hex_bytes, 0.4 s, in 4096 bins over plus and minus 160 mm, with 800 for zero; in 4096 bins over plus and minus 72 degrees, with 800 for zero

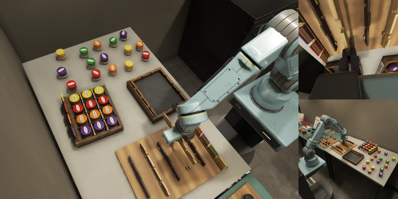R 184 755 324, 0 100 0, -88 0 -48, 5. Base. Camera 861, 8 84 54, 100 -9 0

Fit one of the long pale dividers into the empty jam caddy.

800800800800800800FEE801356802
